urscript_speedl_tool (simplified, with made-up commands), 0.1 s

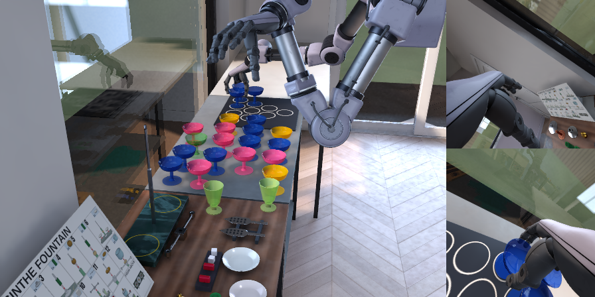R 53 688 1980, 0 100 0, -89 0 45, 67, tips 15 5 124, 24 87 125, 5 87 125, -12 43 56, -28 40 50. L 22 286 984, -21 81 -54, 78 48 41, 96, tips 15 12 123, 26 -105 124, 5 -106 125, -16 -106 122, -40 -102 103. Base. Camera 762, -1 44 90, 100 1 0

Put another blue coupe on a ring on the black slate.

right: speedl(in_tool([0.000, 0.000, 0.000, 0.00, 0.00, 0.00]), a=5)
right: rq_move(74)
right: set_thumb([0.000, 0.000, 0.000])
right: set_index([0.000, 0.000, 0.000])
right: set_middle([0.000, 0.000, 0.000])
right: set_ring([0.000, 0.000, 0.000])
right: set_little([0.000, 0.000, 0.000])
left: speedl(in_tool([0.000, 0.000, 0.000, 0.00, 0.00, 0.00]), a=5)
left: rq_move(0)
left: set_thumb([0.000, 0.000, 0.000])
left: set_index([0.000, 0.000, 0.000])
left: set_middle([0.000, 0.000, 0.000])
left: set_ring([0.000, 0.000, 0.000])
left: set_little([0.000, 0.000, 0.000])
set_base([0.000, 0.000, 0.00])
